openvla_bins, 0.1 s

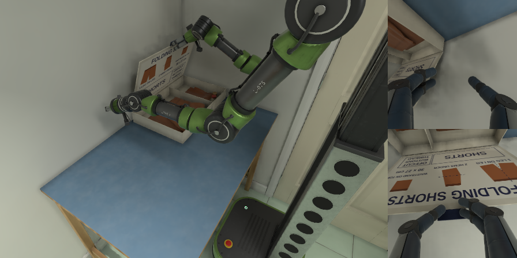R -84 -430 1164, -70 16 69, -52 54 -66, 24, tips 0 -21 145, 12 19 147, -12 20 146. L -331 -101 1043, -29 -4 95, -94 21 -28, 60, tips 0 39 145, 12 -38 146, -12 -38 147. Base. Camera 822, 2 -76 -65

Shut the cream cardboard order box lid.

134 134 127 128 128 128 50 128 128 128 128 128 128 128 128 128 132 132 122 128 128 128 121 128 128 128 128 128 128 128 128 128 128 128 128
